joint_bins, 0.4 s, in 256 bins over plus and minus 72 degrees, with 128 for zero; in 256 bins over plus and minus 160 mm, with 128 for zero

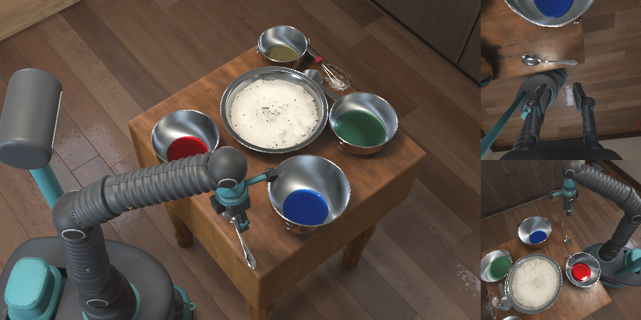R joints -8 -1 68 2 109 -28, 441 64 985, 6 4 -100, 60 -80 0, 44. Torso joints 155. Camera 542 -569 2252, -7 53 -85, 99 13 -1

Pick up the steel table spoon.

127 130 125 129 129 124 116 128
